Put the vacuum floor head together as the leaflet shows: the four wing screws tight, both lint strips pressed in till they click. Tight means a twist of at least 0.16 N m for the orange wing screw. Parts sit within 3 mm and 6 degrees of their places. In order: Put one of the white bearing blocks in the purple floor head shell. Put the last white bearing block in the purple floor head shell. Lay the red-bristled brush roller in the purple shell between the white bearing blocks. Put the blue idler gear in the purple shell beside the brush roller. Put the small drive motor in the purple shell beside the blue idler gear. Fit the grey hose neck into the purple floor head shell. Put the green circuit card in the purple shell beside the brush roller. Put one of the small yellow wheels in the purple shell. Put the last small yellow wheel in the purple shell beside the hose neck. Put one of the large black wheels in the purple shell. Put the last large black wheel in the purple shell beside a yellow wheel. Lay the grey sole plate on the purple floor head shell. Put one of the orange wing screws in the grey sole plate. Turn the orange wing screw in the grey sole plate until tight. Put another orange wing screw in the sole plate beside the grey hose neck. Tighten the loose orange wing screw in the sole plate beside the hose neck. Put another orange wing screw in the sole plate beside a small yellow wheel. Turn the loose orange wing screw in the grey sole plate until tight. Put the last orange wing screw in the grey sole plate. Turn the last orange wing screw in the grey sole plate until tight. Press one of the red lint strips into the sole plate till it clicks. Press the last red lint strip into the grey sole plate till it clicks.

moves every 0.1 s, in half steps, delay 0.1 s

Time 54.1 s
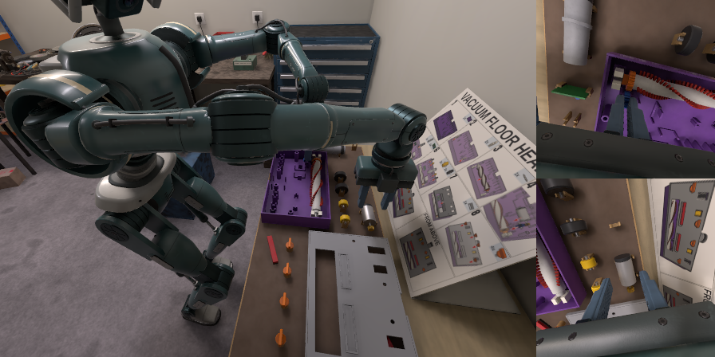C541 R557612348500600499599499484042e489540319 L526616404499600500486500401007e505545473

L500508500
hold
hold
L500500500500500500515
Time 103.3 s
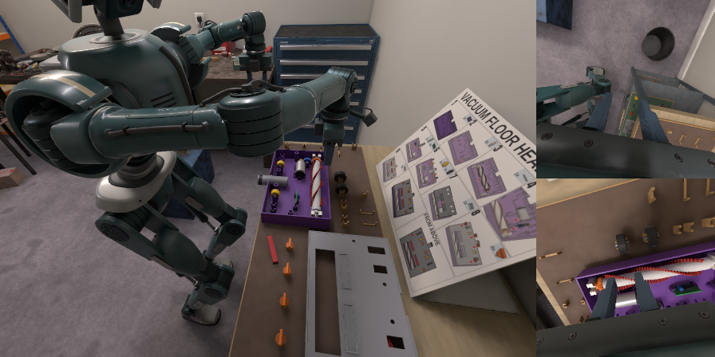C541 R541608386500600499485499401027e492544331 L486589474499600501599501485040e440552528

R535522491
R515512497
R504502499500500500500
hold
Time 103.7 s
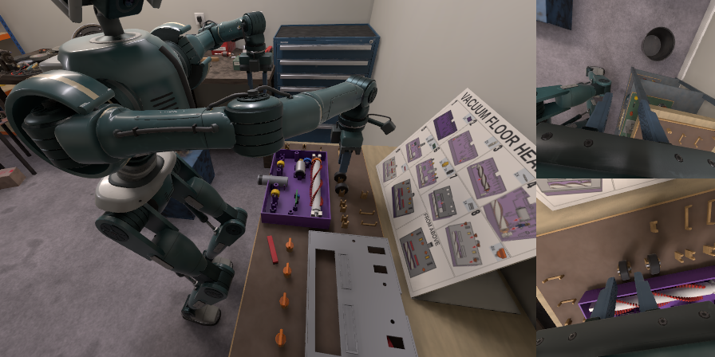C541 R548611384501600499485499401027e492547334 L486589474499600501599501485040e440552528

hold
hold
R500512502
R500524502
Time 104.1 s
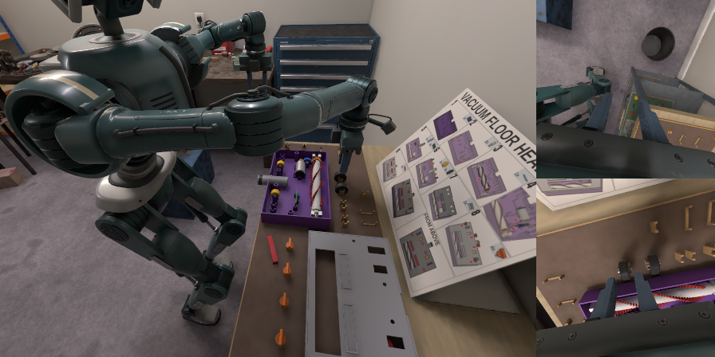C541 R548612384501600499485499401027e492547335 L486589474499600501599501485040e440552528

R500532502
R500530500
R502522500
R502514500500500500482
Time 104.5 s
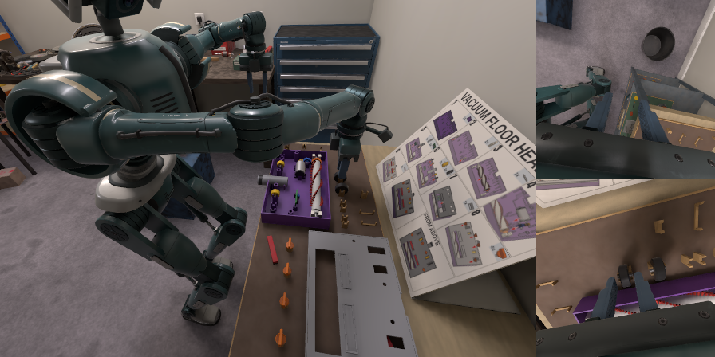C541 R548618385501600499485499401027e492550335 L486589474499600501599501485040e440552528

R500508500
hold
hold
hold
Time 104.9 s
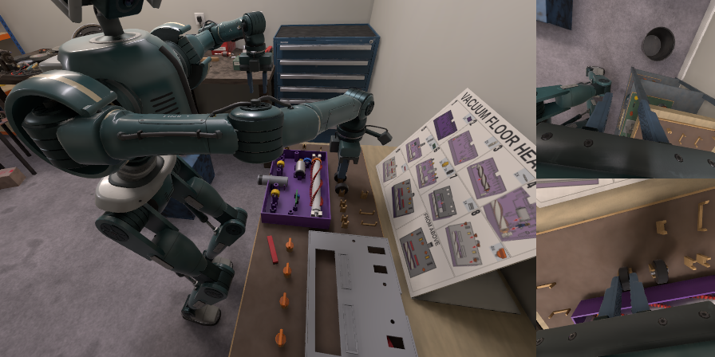C541 R548619385500600499485499401013e492551336 L486589474499600501599501485040e440552528

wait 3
R500490500
R500476500
R500462500
R500452500
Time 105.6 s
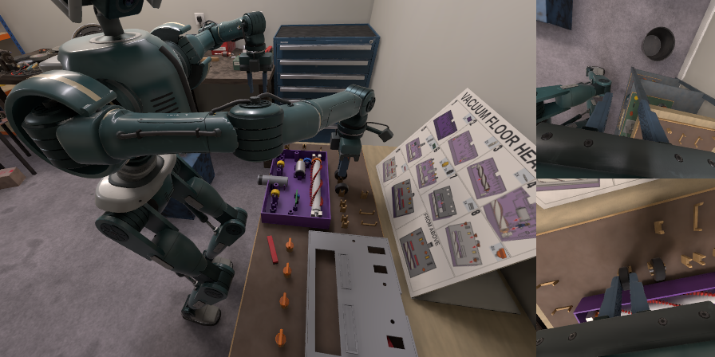C541 R548614384501600499485499401013e492549335 L486589474499600501599501485040e440552528

R500446500
R496450501
R481460510
R462470523e497472487
